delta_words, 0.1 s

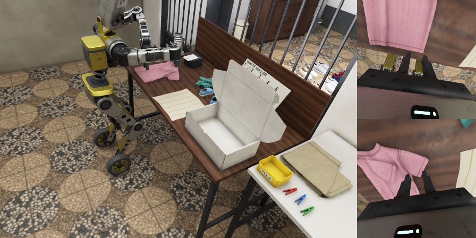R 57 923 1737, 0 100 0, 51 0 -86, 30. L -163 935 1672, 0 100 0, 51 0 -86, 29. Base. Camera 1824, 5 64 76, 100 -8 0

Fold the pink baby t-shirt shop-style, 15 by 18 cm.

R right 2 down 38 near 12 tipaway 0 close 2 L left 1 down 33 near 9 close 3 B500500500
